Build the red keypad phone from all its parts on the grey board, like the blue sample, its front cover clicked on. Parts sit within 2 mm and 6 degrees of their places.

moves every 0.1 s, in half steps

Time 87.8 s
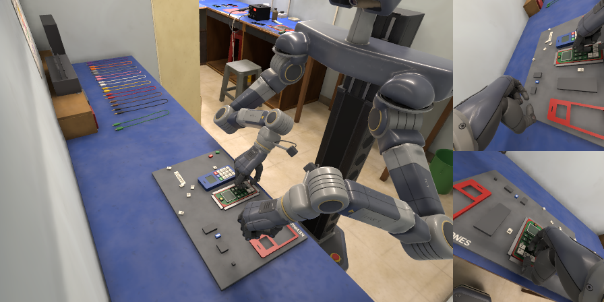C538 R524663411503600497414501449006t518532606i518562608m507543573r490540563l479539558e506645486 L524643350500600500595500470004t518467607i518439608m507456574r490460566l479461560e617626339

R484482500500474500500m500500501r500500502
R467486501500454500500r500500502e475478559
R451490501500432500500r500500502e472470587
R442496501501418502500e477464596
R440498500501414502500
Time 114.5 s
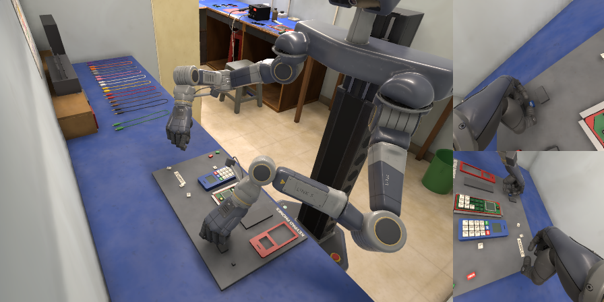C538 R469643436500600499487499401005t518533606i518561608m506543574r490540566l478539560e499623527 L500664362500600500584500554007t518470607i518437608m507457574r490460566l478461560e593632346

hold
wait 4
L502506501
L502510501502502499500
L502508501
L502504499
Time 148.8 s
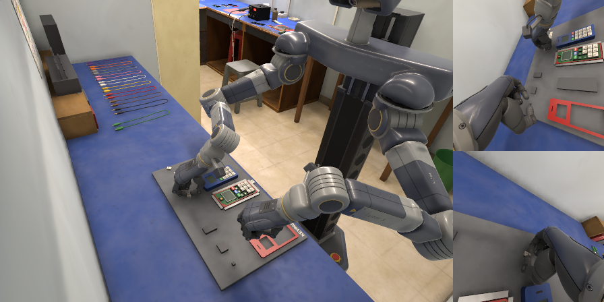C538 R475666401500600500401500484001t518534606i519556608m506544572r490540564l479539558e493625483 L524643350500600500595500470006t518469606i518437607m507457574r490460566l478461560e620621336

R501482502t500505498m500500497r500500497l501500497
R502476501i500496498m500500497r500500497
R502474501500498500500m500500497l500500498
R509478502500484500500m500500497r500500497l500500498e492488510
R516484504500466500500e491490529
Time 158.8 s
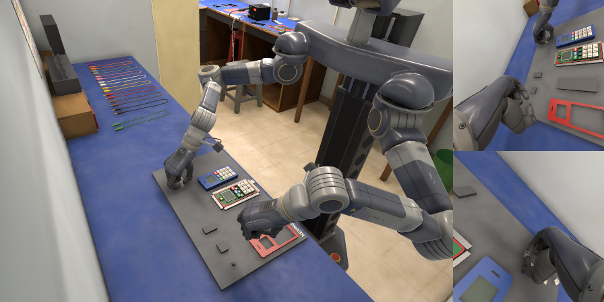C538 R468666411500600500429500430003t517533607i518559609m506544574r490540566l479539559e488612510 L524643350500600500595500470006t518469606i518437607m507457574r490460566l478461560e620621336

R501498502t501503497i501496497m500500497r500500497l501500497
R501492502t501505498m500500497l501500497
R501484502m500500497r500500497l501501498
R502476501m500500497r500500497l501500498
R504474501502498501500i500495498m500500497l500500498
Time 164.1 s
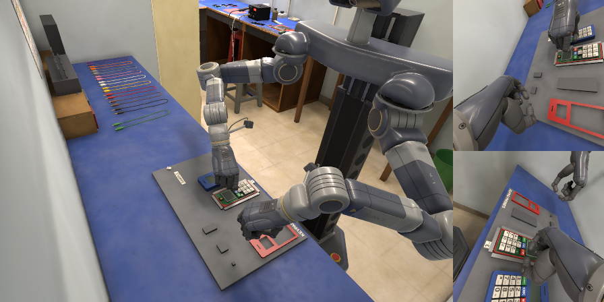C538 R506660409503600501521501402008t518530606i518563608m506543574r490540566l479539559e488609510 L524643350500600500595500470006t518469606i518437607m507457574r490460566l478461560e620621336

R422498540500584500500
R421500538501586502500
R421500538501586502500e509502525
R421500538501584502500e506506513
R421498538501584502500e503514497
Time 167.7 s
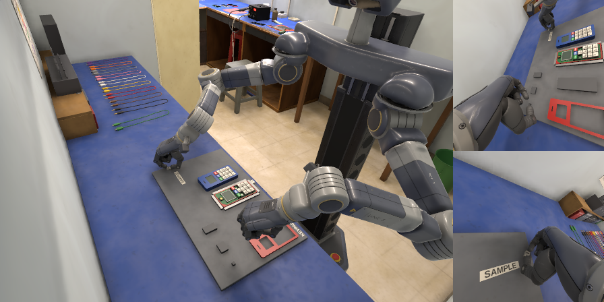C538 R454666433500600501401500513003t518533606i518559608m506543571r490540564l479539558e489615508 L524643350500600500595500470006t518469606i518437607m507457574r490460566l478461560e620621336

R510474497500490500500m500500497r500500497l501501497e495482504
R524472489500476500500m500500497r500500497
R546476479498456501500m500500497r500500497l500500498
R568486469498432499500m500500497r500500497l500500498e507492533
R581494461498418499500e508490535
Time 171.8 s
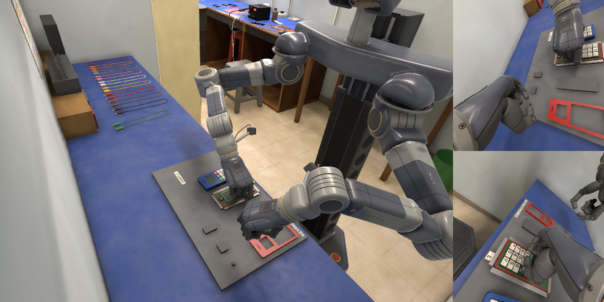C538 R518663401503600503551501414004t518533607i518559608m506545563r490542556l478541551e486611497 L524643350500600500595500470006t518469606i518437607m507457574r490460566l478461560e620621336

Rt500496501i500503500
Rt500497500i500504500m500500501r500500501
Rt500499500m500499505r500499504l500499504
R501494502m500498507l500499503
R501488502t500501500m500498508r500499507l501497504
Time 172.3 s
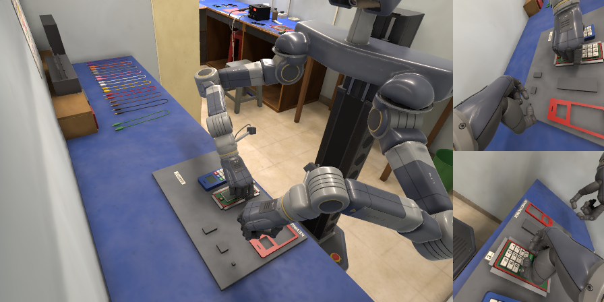C538 R518663401503600503551501414008t518530607i518563608m506543569r490541560l478540554e486611497 L524643350500600500595500470006t518469606i518437607m507457574r490460566l478461560e620621336

R507482511m500500506l501499504
R515482525498500501500r500499505l501499504
R527486544497498503500m500501502r500500502e502492537
R539494566497496503500r500500501l500500502e506494559
R540504570497496503500e511502561
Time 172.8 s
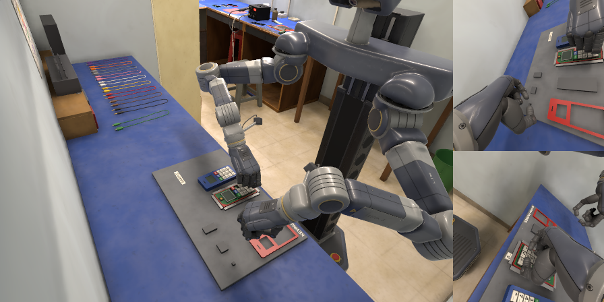C538 R524660412501600501553500415008t518531607i518563608m506544574r490540566l479539559e486609505 L524643350500600500595500470006t518469606i518437607m507457574r490460566l478461560e620621336

R533514553e511508547
R521518532498498501500
R508520514500498500500
R501518504
hold
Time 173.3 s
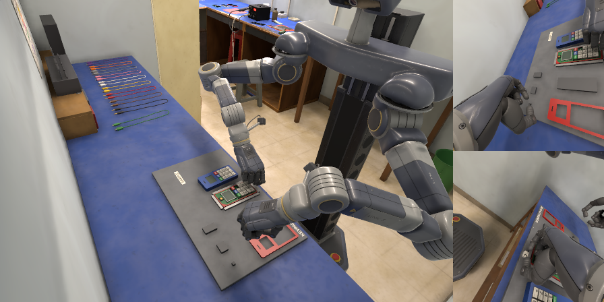C538 R528664418500600500554500416008t518531607i518563608m506544574r490540566l478539560e489611513 L524643350500600500595500470006t518469606i518437607m507457574r490460566l478461560e620621336

hold
hold
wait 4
R504502501
R504504501
R504506501
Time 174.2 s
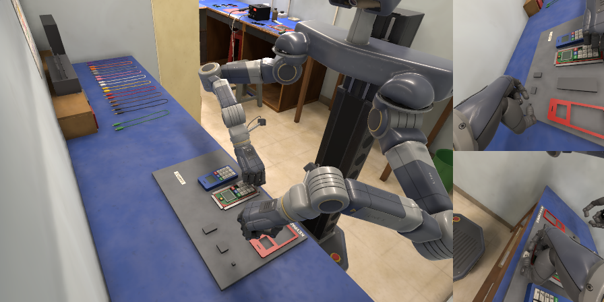C538 R528665418500600500554500416008t518531607i518563608m506544574r490540566l478539560e489612512 L524643350500600500595500470006t518469606i518437607m507457574r490460566l478461560e620621336

R502506499
R500506500
R501504502
hold
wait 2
Rt500505500i500495500
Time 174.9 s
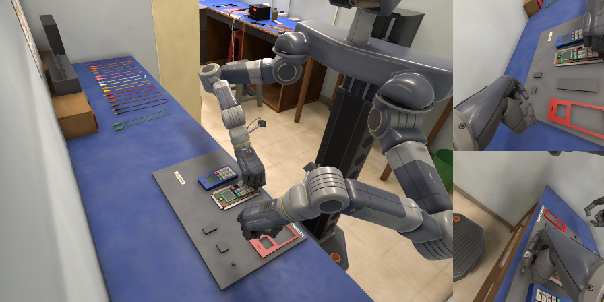C538 R528666418500600500554500416008t518531607i518563608m506544574r490540566l478539560e489613512 L524643350500600500595500470006t518469606i518437607m507457574r490460566l478461560e620621336

hold
Ri500494500
Rt500499499i500499499
Rt500501498i501497498m500500499l500500499
Rt500503497i501495497m500500497r500500497l501500497
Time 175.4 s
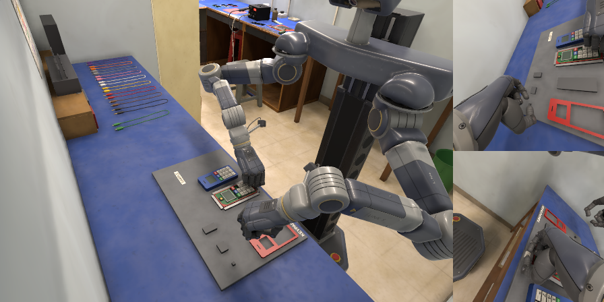C538 R528666418500600500554500416004t518533607i518559608m506544574r490540566l478539559e489612512 L524643350500600500595500470006t518469606i518437607m507457574r490460566l478461560e620621336

Re506518500
Rt501505498i501495498m500500497r500500497l501501497e518548503
Rt500505498m500500497r500500497l501501497e528568503
Rm500500497e535574499
Rm500500497r500500497l500500498e540574493
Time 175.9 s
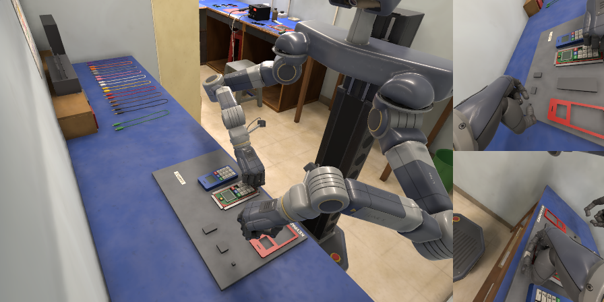C538 R528666418501600500554499416003t518533607i519559608m507544569r490540561l479540555e495626513 L524643350500600500595500470006t518469606i518437607m507457574r490460566l478461560e620621336

Re541572491
Rm500500497r500501497l500500498e544568486
Re547562481
Rm500500497r500501498l500501498e548558478
Re549554476
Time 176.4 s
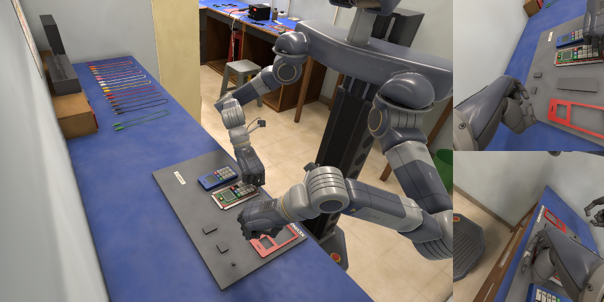C538 R528666418501600500554499416003t518533607i519559608m507544565r490541558l479540552e507644509 L524643350500600500595500470006t518469606i518437607m507457574r490460566l478461560e620621336

Re548550472
R502496499m500501499r500501499l500501499e535534476
R502488501e508510485
R501480502
R501476502
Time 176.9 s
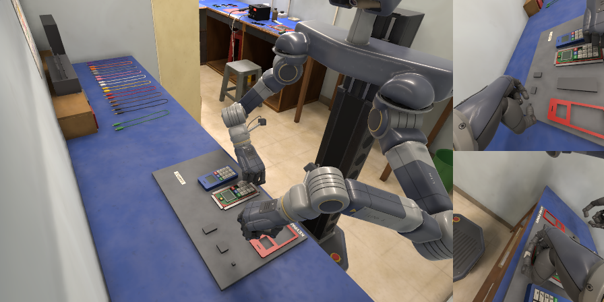C538 R528664418500600500554500416004t518533607i519559608m507545563r490542556l478542551e514651504 L524643350500600500595500470006t518469606i518437607m507457574r490460566l478461560e619621336

R500476500500508500500
R498480499500524500500
R493488498500544500500
R491494496500566500500
R488496495500580500500
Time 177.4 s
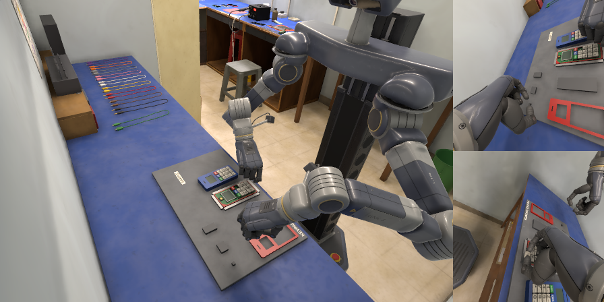C538 R526660417501600500524500403004t517533607i519559608m507545563r490542556l478542551e516653504 L524643350500600500595500470006t518469606i518437607m507457574r490460566l478461560e620621336

R488496495500584500500
R488498495500582500500
R488500493500582500500
R488500493500584500500
R488498493500584500500
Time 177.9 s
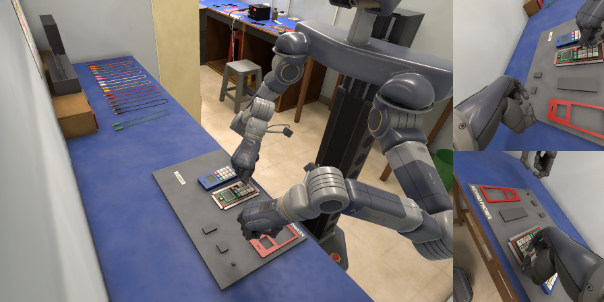C538 R523660415502600499447500415004t517533607i519559608m507545563r490542556l478542551e523658497 L524643350500600500595500470006t518469606i518437607m507457574r490460566l478461560e619621336

R490500494500572500500
R493500498500550500500
R496500499500536500500
R496498499500530500500
R497496497500530500500e512500468
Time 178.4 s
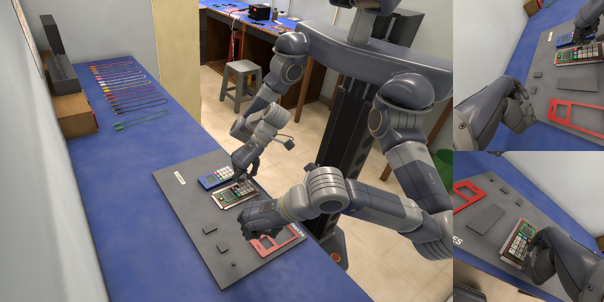C538 R521659413502600498414500450004t517533607i519559608m507545563r490542556l478542551e523657486 L524643350500600500595500470006t518469606i518437607m507457574r490460566l478461560e619621336

R497496497500530500500e560522461
R498500499500526500500e596534463
R499504502500522500500e593528470
R497502503501522502500e576516475
R497502503501522502500t501505498r499501499e563508474
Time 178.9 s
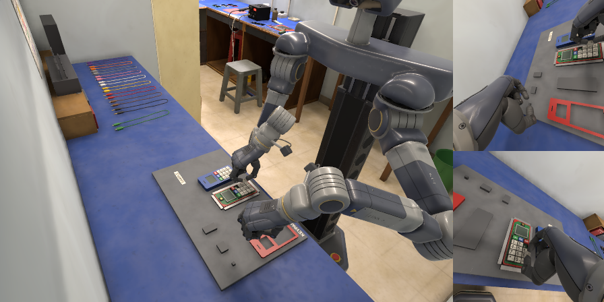C538 R520659413501600498404501472004t517533607i519559608m507545563r490542556l478542551e543663477 L524643350500600500595500470006t518469606i518437607m507457574r490460566l478461560e619621336

R496500501500522500500e553502475
R498500501500522500500e545498475
R498498501500522500500e541496476
R496500499500528500500e548494470
R493498498498540501500e561486458
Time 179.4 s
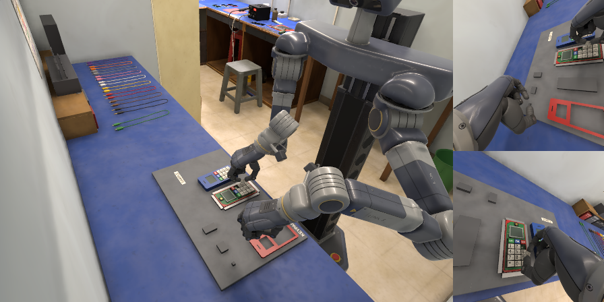C538 R518660412501600498400501495004t518533607i519558608m507545563r490543556l478542551e556662470 L524643350500600500595500470006t518469606i518437607m507457574r490460566l478461560e619621336

R493498498498550501500e565480449
R493500496500558500500e565470443
R491500496500570500500e568454430
R488500495500578500500e568438421
R488500495500582500500e556426418
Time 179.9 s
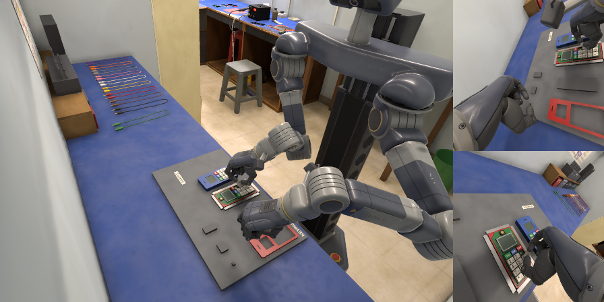C538 R516660411500600496415502553004t518533607i519558608m507545563r490543556l478542551e575652452 L524643350500600500595500470006t518469606i518437607m507457574r490460566l478461560e619621336

R489502497501576502500e539422425
R491504498501558502500e525434441
R494504500499536502500e517452462
R498506501498516501500
R501508502500504500500e509488493
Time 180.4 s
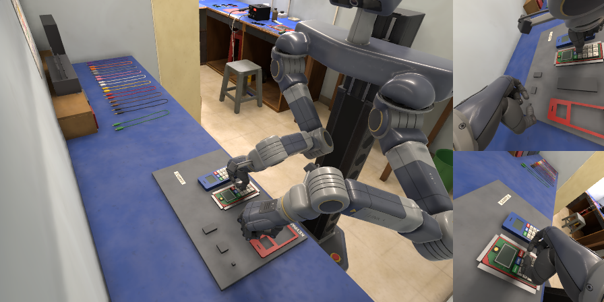C538 R514661409498600497448502585004t518533607i519558608m507545563r490543556l478542551e582637439 L524643350500600500595500470006t518469606i518437607m507457574r490460566l478461560e619621336

Re511488495
hold
hold
hold
hold
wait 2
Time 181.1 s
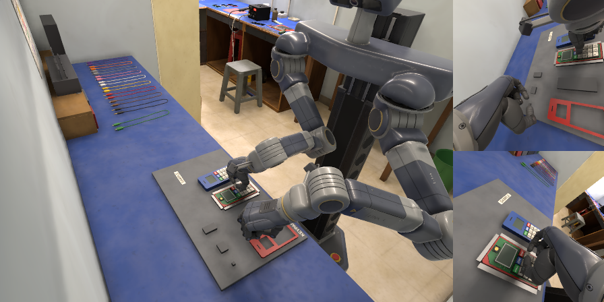C538 R514662409498600497448501585004t518533607i519558608m507545563r490543556l478542551e584635438 L524643350500600500595500470006t518469606i518437607m507457574r490460566l478461560e619621336

R501500504500504500500e505492495
R504502505e511486493
R503504503500502500500e511488495
R501506502e507490496
R501506502e507490496
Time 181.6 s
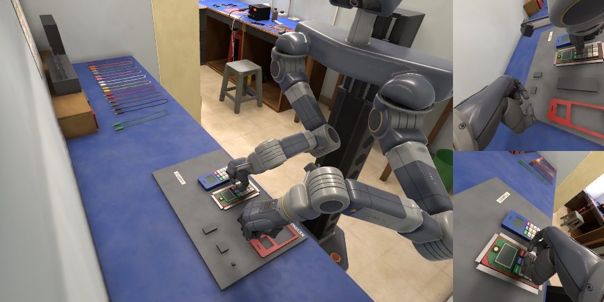C538 R514663410497600498450501587004t518533607i519558608m507545563r490543556l478542551e586633437 L524643350500600500595500470006t518469606i518437607m507457574r490460566l478461560e619621336

Re507488496
R501500502
R501500502e507488496
Rt502505497
hold
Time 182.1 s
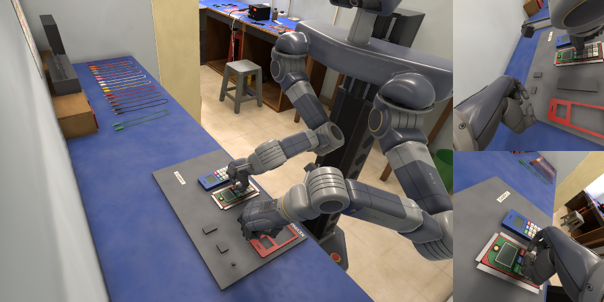C538 R514663410498600497450501587004t518533607i519558608m507545563r490543556l478542551e588630437 L524643350500600500595500470006t518469606i518437607m507457574r490460566l478461560e619621336

hold
hold
Rt500503499i500498499 L509510510500512500500t499509500i498492500
Rt499500500i500499500 L519522517500526500500t498516502i497483501
Rt500498500i500502500 L530536525500542500500t497520510i497482509
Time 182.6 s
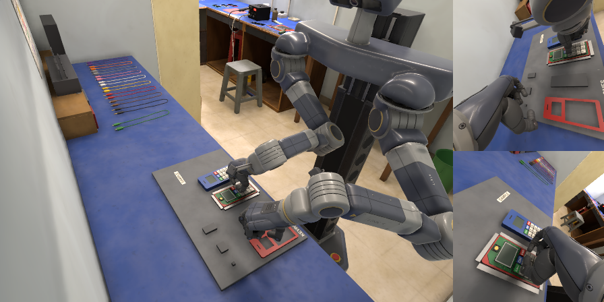C538 R514663410497600498450501587004t519533607i519558608m507545563r490543556l478542551e588630437 L527647352500600500590500457024t516480608i516426609m507457574r490460566l478461560e620623337

Rt500497500i500503500 L538548533500556500500t497514509
R501488502t500498500m500500501r500500501 L543548536500562500500i500493506e509520510
R499474504498498501500t499500500i499502500m500499505r500499502l500499501e508478490 L543544534500560500500t498503502i500497502e504512507
R490460509498486501500m500498507r500498506l501498505e520464488 L535540528500548500500t499501501
R481454514500468500500t499501500m500498508r500499504l500499504e527462493 L524534520500534500500t502500500
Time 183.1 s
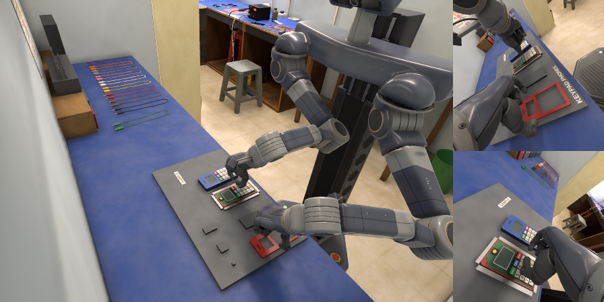C538 R513658410498600497446502584007t518531607i518562608m507544567r490542558l478540552e590626435 L536658360500600500560500420040t513491616i515415617m507457574r490460566l478461560e623628340

R467464524502444499500m500500506r501497504l501499506e527488507 L511524511499518498500t502500500
R457482531502426499500r501498504e515526523 L504512505
R449494535500420500500l501499504e502544529 L501506502
R449496533501418502500m500500501r500500502l500500502e496536522
R451498532501418502500r499501501
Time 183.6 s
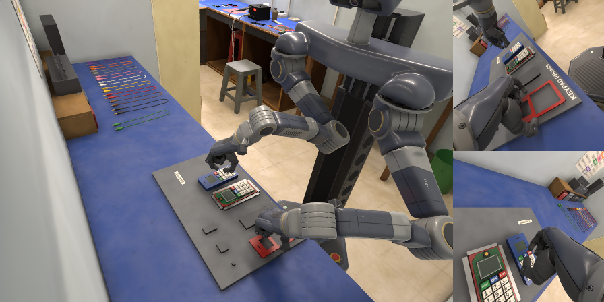C538 R500653418501600497403502525006t518531607i518562608m507543573r491539564l479539559e593630440 L538662361500600500553500415040t515491616i515415617m507457574r490460566l478461560e622630341

R451498532501418502500r499501501 L501498502
R449490533501418502500r500501501
R449482533501416502500
R451480532501416502500r500500501
R451480532500418500500
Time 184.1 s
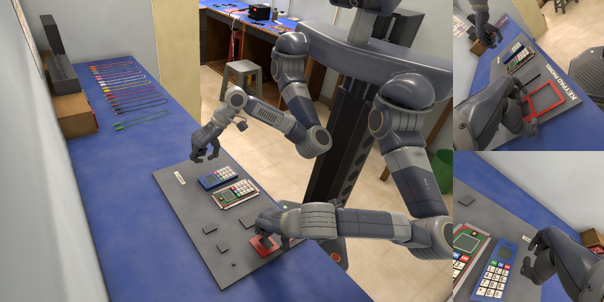C538 R486650426501600500414501450006t518531607i518562608m507543574r490540566l478539559e577632434 L538662361500600500553500415040t515491616i515415617m507457574r490460566l478461560e622630341

R451480534500418500500e367466460
R451480532498416501500e358460473
R451478532499416502500e353466495
R451480534499420502500
R462484527498436501500e395462512
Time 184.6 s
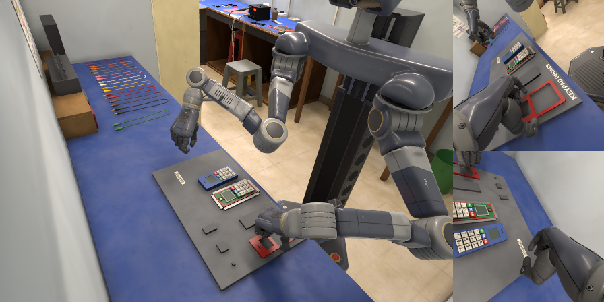C538 R473645434500600500467500406006t518531607i518562608m507543574r490540566l478539559e539624429 L538662361500600500553500415040t515491616i515415617m507457574r490460566l478461560e623630341

R474490520498456501500e438436494
R490492509500478500500e474448488
Re493480496
R501500502500500500500 L501498502
hold
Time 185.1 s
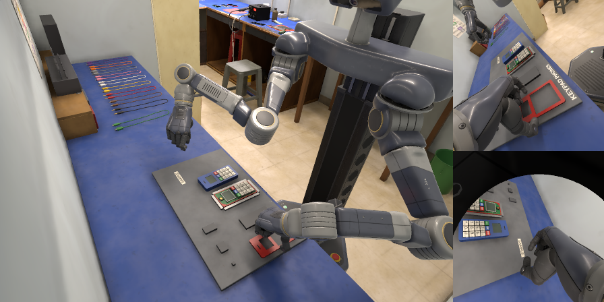C538 R470643436500600500487500401006t518531607i518562608m507543574r490540566l478539559e531615428 L538662361500600500553500415040t515491616i515415617m507457574r490460566l478461560e623630341

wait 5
L499498502
hold
hold
hold
L501500504
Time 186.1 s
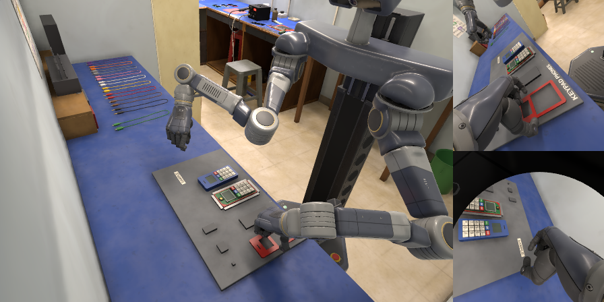C538 R470643436500600500486500401006t518531607i518562608m507543574r490540566l478539559e531615428 L538662361500600500553500415040t515491616i515415617m507457574r490460566l478461560e622630341

L502504506499500502500
L501512504
L502514501
L502510501
L501506502
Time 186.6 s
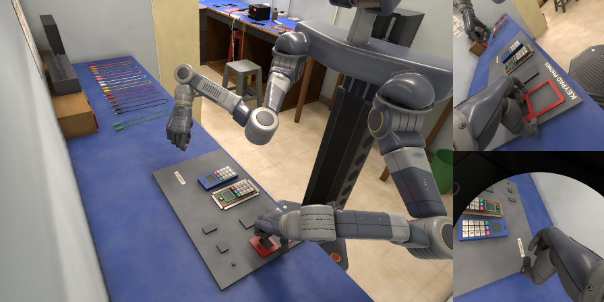C538 R470643436500600500486500401006t518531607i518562608m507543574r490540566l478539559e531615428 L538665361499600500554500416040t515491616i515415617m507457574r490460566l478461560e623631342

hold
hold
Lt501492491i501508490
Lt501491495i501506497
Lt500497501i500503501m500500499r500500499l501499499
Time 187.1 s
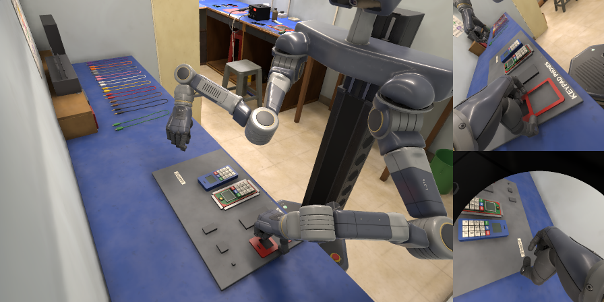C538 R470644436500600500486500401006t518531607i518562608m507543574r490540566l478539559e531615428 L538665361500600499553500416034t516487611i515419612m507457574r490460566l478461560e623631342

Lt499499505i500503505m500500497r500500497l501500497
R501498504 L502498501t499496502i500505500l501500497
L501492502t500495497i501505497m500500497r500500497l501500497
L501482502m500500497r500500497l501500497
L501470502
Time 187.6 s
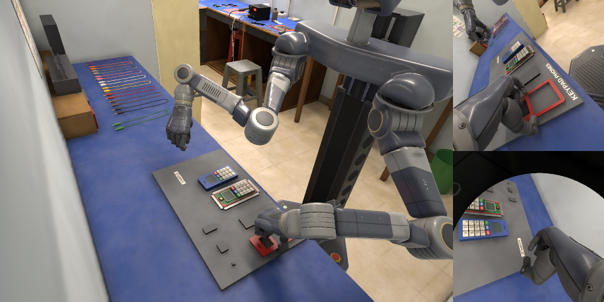C538 R469643436500600500486500401006t518531607i518562608m507543574r490540566l478539559e531615428 L538663361500600499554500416033t516487613i515420613m507456570r490460562l479461556e623631342

L497470511m500500497r500500497l500500498
L488476524
L474484542501500498500i500505499m500500497r500499497l500499498
L461492563e453492494
L454498575501500498500m500500497r500499498l500499498e445494496
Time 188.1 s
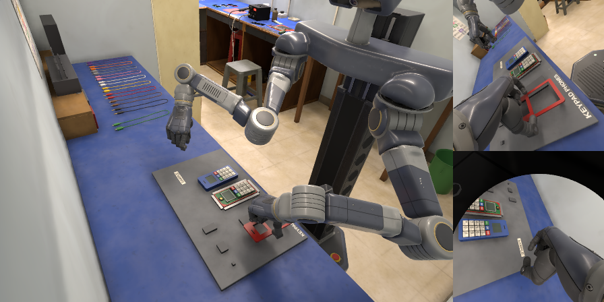C538 R470643436500600500486500401006t518531607i518562608m507543574r490540566l478539559e531615428 L532658370501600500553500415034t515487612i515420613m507456566r490460558l479460553e616628340

L453500577e440496500
L453500577504500499500e437498505
L453498577m500499498r500499499l500499499
L453498577501498498500
L453500577501498498500
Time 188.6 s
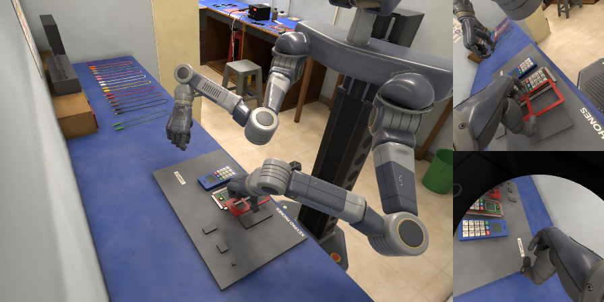C538 R470643436500600500486500401006t518531607i518562608m507543574r490540566l478539559e531615428 L519658391503600502554500416034t515487612i515420613m507456563r490459557l478459551e598627341

L458502567502500499500r499499499l500499500e440494516
L470502550e458494514
L483504530e476500511
L495508514502500499500e491504507
L501508504
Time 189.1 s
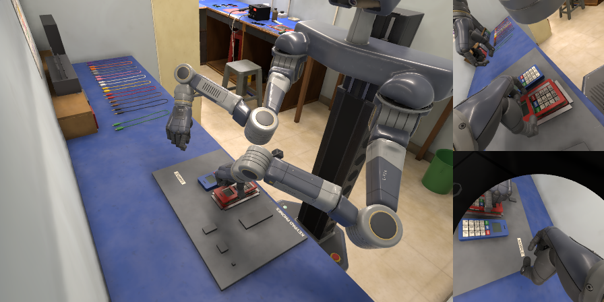C538 R469643436500600500486500401006t518531607i518562608m507543574r490540566l478539559e531615428 L511659402504600503554500416034t515487612i515420613m507455562r490458556l478458551e588626345

hold
hold
hold
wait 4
L502504501499500504500
L502506501498500507500
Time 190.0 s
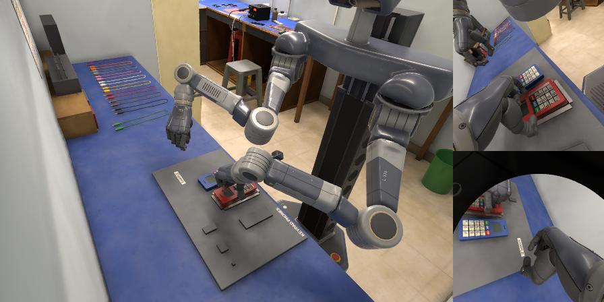C538 R469643436500600500486500401006t518531607i518562608m507543574r490540566l478539559e531615428 L511660403503600504554501416034t515487612i515420613m507455562r490458556l478458551e589627345

L504506501497500505500
L502506501
L501506502
L501506502
hold
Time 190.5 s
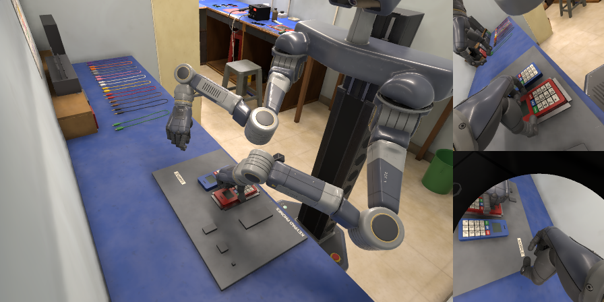C538 R469643436500600500486500401006t518531607i518562608m507543574r490540566l478539559e531615428 L511662403501600502554501416034t515487612i515420613m507455562r490458556l478458551e590628345

L500502500
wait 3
Lt500497500i500502499
Lt499500500i499500500
Lt500501502i500498503
hold
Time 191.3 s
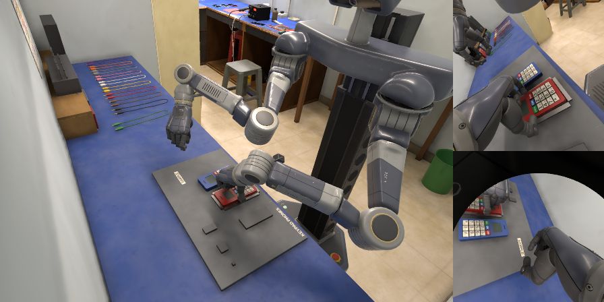C538 R470643436500600500486500401006t518531607i518562608m507543574r490540566l478539559e531615428 L511662402501600502554501416036t516488613i515418615m507455562r490458556l478458551e590629345

Lt500501502
Lt500501502i500500501
L502500501t500501502
L502498501t500501502
L502492501t500501501
L503486503
L505486505498500501500m500500502r500501501l500501501
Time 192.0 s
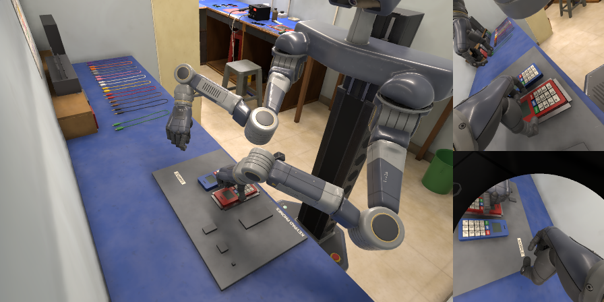C538 R469643436500600500486500401006t518531607i518562608m507543574r490540566l478539559e531615428 L512660403501600502554501416038t516490616i515418616m507455562r490458556l478458551e590628345

L510492508496500501500i500499500m500501506r501503503l500500503
L510498508496500501500m500501508r500501506l500501504
Lm500501507r500501505l501502506
Li500499500m500500506
Lt499501500r500500502l500500502
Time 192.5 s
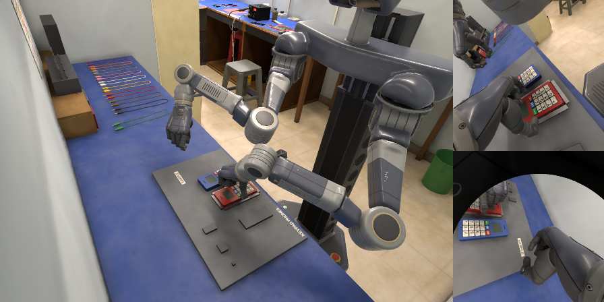C538 R470643436500600500486500401006t518531607i518562608m507543574r490540566l478539559e531615428 L513660403501600500554500416038t516490616i515417616m507457572r490460562l478460557e590627344

Lr500500502l500500502
Lr500500502
Lr500500502l501501502
Lr500500502
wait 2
L502500501499500502500t501495493i501504493
L504502501
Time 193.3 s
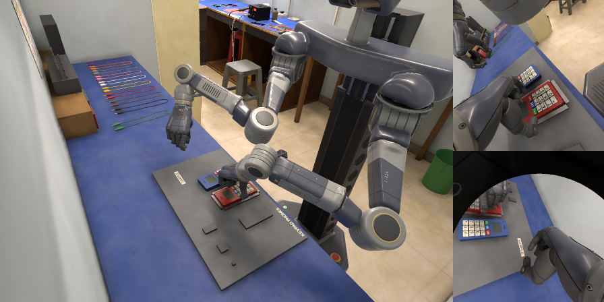C538 R469643436500600500486500401006t518531607i518562608m507543574r490540566l478539559e531615428 L513660403500600500554500416035t515488612i516419612m507456574r490460566l479461560e590628344

L504504501t501495493i501504493
L502506501t500499500i499500500
L501506502t500497500i500504499m500500499r500500499l500500499
L501508502t500498498i500502499m499500501r500500501l501500500
L502508501t500498499i500502499m499500500r500499500l500500499
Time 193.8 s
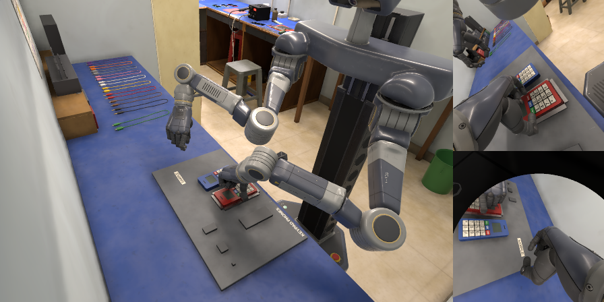C538 R469643436500600500486500401006t518531607i518562608m507543574r490540566l478539559e531615428 L513662403500600500554500416028t516483608i516424608m506457574r490460566l479461559e591629345

L502506499t501495498i501504498m500500498r500499498l500500498
L500506500t500500499i500500499m500500501r500499500l500500501
L501508502m500500501r500500501l500500501
L502508501
L502510501t500502500i500498501
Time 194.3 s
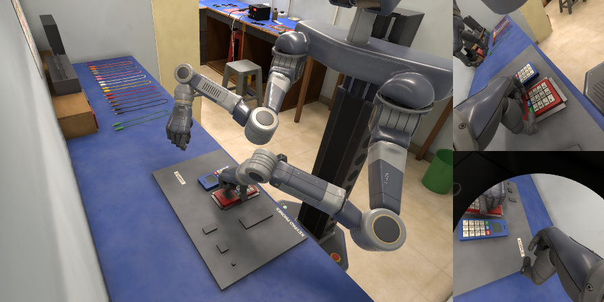C538 R470643436500600500486500401006t518531607i518562608m507543574r490540566l478539559e531615428 L513664403499600500554500416026t516482606i516424607m506456574r490459566l478461560e591630345

L502512501
L502516501
L502520501i499498501
L502524499t500502501i499497502e502502499
Lt501503501e502504499
